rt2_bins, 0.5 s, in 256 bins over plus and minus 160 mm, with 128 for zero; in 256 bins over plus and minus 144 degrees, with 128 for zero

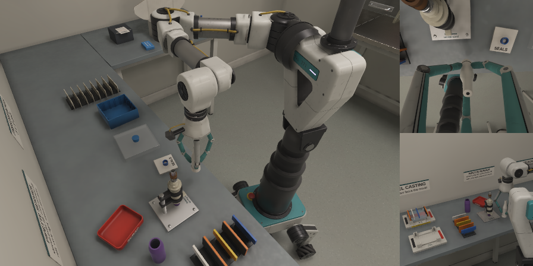R 406 35 99, 0 0 -100, -19 -98 0, 21, tips 0 -16 199, 15 9 199, -14 8 199. Camera 529 512 732, -19 -68 -71, -96 26 1

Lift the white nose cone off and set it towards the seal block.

0 126 128 92 128 128 128 246 128 128 128 128 128 128 128 128 128
